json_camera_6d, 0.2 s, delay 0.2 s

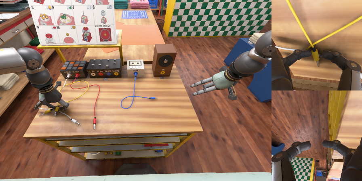R 406 -7 584, 11 37 92, -99 9 9, 25, tips 0 -22 128, 23 102 129, 0 20 131, -23 102 129. L -431 102 616, -14 71 69, 99 16 3, 23, tips 0 21 129, 23 -101 131, 0 -19 131, -23 -102 129. Base. Camera 543, 0 -64 -77
{"right": {"position": [0.406, -0.007, 0.584], "rotation": [0.049, 0.927, -0.373, -0.992, 0.087, 0.086], "gripper": 0.025, "thumb": [0.000, -0.022, 0.128], "index": [0.023, 0.102, 0.129], "middle": [0.000, 0.020, 0.131], "ring": [-0.023, 0.102, 0.129]}, "left": {"position": [-0.431, 0.102, 0.616], "rotation": [0.095, -0.686, 0.722, 0.986, 0.164, 0.025], "gripper": 0.023, "thumb": [0.000, 0.021, 0.129], "index": [0.023, -0.101, 0.131], "middle": [0.000, -0.019, 0.131], "ring": [-0.023, -0.102, 0.129]}, "base": [0.000, 0.000, 0.000]}

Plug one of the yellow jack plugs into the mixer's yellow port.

{"right": {"position": [0.406, -0.007, 0.584], "rotation": [0.049, 0.926, -0.373, -0.992, 0.087, 0.086], "gripper": 0.025, "thumb": [0.000, -0.023, 0.129], "index": [0.023, 0.102, 0.129], "middle": [0.000, 0.021, 0.131], "ring": [-0.023, 0.102, 0.129]}, "left": {"position": [-0.430, 0.100, 0.617], "rotation": [0.080, -0.691, 0.719, 0.988, 0.150, 0.035], "gripper": 0.009, "thumb": [0.000, 0.016, 0.129], "index": [0.023, -0.102, 0.130], "middle": [0.000, -0.011, 0.131], "ring": [-0.023, -0.102, 0.130]}, "base": [0.000, 0.000, 0.000]}
